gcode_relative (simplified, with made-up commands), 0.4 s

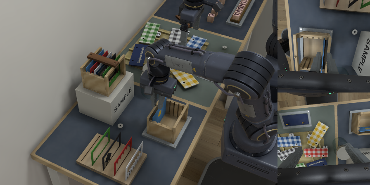R 377 4 254, 0 0 -100, 0 100 0, 110. L 383 255 129, 0 0 -100, 100 0 0, 14. Base. Camera 54 1018 1027, 33 -62 -71, -89 -46 0

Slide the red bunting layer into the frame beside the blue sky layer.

T2 G91 G1 X10.1 Y79.1 Z14.1 A0.0 B-1.4 C0.0 S13.8
